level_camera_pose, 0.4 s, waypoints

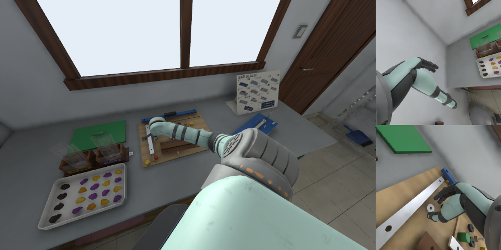R -176 613 489, 0 100 0, -45 0 89, 33, tips 12 17 105, 20 62 106, 5 62 105. L -492 107 -114, 0 100 0, 79 0 -62, 81, tips 13 10 103, 18 -89 104, 3 -90 105. Base. Head -52 44. Camera 1451, 3 72 70, 100 -4 0
R456653372500600500455500589033t500500500i500500500m500500500 L377527222500600500579500438081t500500500i500500500m500500500 B500500500 E500500

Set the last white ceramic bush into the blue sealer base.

R456657372500600500455500589033
